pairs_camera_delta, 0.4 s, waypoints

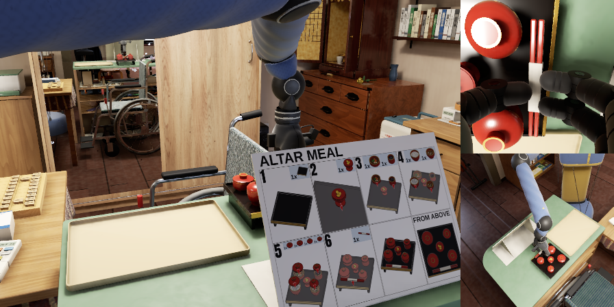R 138 96 996, 2 96 28, 34 26 -91, 6, tips 0 -17 159, 15 12 159, -15 12 160. Base. Camera 502, 0 -95 -33

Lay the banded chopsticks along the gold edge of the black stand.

position x=+1 y=+9 z=+2 rotation rx=+0.4 ry=+0.5 rz=+0.0 grip=-6 thumb thumb_x=+0 thumb_y=+3 thumb_z=-2 index index_x=+0 index_y=-2 index_z=+0 middle middle_x=+0 middle_y=-2 middle_z=-1 | base forward=+0 left=+0 turn_left=+0.0
